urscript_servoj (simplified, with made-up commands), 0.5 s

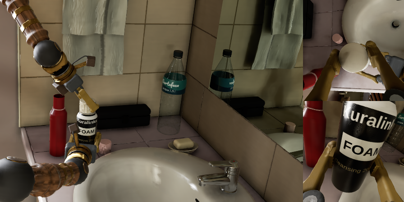R joints 71 -14 68 47 57 -27 27, 510 299 128, 21 98 -2, 98 -21 -1, 57. L joints 148 33 22 123 -110 -47 -73, 511 297 244, 58 23 -78, 37 -93 1, 45. Torso joints 442. Camera 403 -939 790, 22 90 -39, 98 -19 10
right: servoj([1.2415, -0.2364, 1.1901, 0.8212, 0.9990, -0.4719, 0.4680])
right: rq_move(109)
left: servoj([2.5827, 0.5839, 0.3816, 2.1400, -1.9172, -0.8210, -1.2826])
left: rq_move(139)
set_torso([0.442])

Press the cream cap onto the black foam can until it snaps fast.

right: servoj([1.2516, -0.2334, 1.1959, 0.8342, 1.0010, -0.4676, 0.4632])
right: rq_move(133)
left: servoj([2.5943, 0.5838, 0.3777, 2.1385, -1.8972, -0.8186, -1.3005])
left: rq_move(165)
